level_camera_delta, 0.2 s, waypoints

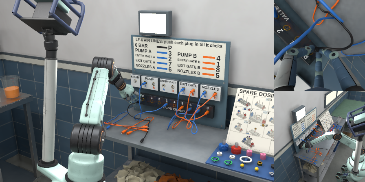R -26 716 1903, 53 77 35, -81 36 46, 5, tips 0 -22 145, 4 1 148, -5 0 148. Base. Camera 1677, -1 32 95, 100 3 0

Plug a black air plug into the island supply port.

R502500501500500500544t500532480i458477452m543477451 B500500500
